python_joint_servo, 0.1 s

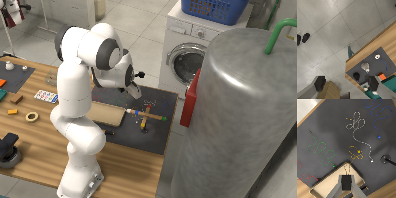R joints -23 4 17 152 -21 18 -133, 507 -398 133, 13 -11 -99, -55 -83 2, 0. L joints -64 68 85 96 -69 79 -188, 722 419 227, 6 -2 -100, -62 -79 -2, 80. Camera -525 -775 1218, 68 17 -72, 32 -95 7
right.servo_j([-0.399, 0.064, 0.289, 2.648, -0.368, 0.309, -2.326])
right.gripper.move(0.000)
left.servo_j([-1.125, 1.179, 1.480, 1.683, -1.197, 1.383, -3.289])
left.gripper.move(0.080)

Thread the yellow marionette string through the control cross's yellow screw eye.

right.servo_j([-0.363, -0.094, 0.302, 2.759, -0.307, 0.410, -2.074])
